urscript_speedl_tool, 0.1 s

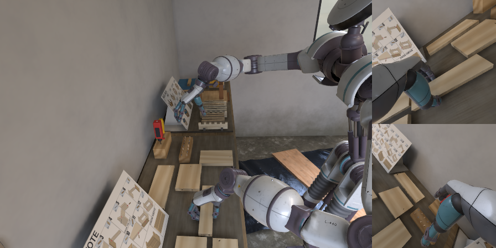R -27 601 1143, 0 100 0, -96 0 -27, 119, tips 21 -14 152, 30 130 154, 6 130 155. L 6 849 704, 0 100 0, 99 0 -12, 48, tips 21 -23 153, 29 -91 154, 6 -92 154. Base. Camera 1704, -5 49 87, 100 9 0

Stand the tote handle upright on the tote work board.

speedl(in_tool([0.000, 0.000, 0.000, 0.00, 0.00, 0.00]), a=5) # right
rq_move(0) # right
set_thumb([0.000, 0.000, 0.000]) # right
set_index([0.000, 0.000, 0.000]) # right
set_middle([0.000, 0.000, 0.000]) # right
speedl(in_tool([0.001, 0.002, -0.058, 0.00, 0.00, 0.00]), a=5) # left
rq_move(183) # left
set_thumb([0.000, 0.000, 0.000]) # left
set_index([0.000, 0.000, 0.000]) # left
set_middle([0.000, 0.000, 0.000]) # left
set_base([0.000, 0.000, 0.00])
